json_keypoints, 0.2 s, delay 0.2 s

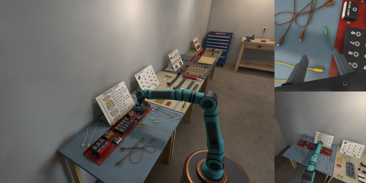R 727 -219 941, 18 52 -84, 98 -18 10, 56. Base. Camera 760 895 1859, -3 -87 -49, -100 4 -1
{"arm": {"points": [705.3, -281.0, 1041.2, 689.4, -211.8, 937.2, 764.2, -225.8, 944.5]}, "base": [0.0, 0.0, 0.000]}

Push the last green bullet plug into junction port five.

{"arm": {"points": [716.7, -271.1, 1005.6, 698.0, -185.8, 914.9, 772.3, -203.9, 914.8]}}
